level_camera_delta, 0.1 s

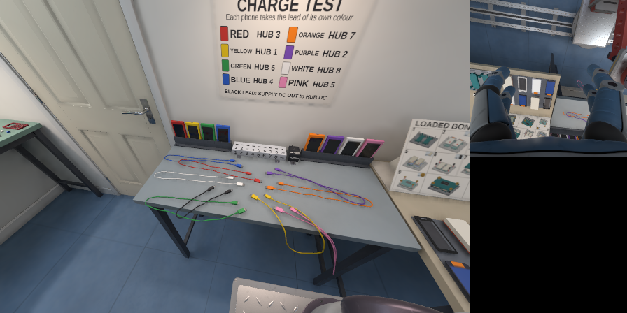R 643 231 -168, 2 100 -1, -100 3 2, 123, tips 18 -70 147, 18 70 147, -18 70 147, -18 -70 147. Base. Head 9 42. Camera 1415, 0 67 74, 100 0 0

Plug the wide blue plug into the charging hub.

R488499525497468496483t500510500i500490500m500490500r500510500 B500500500 E500500
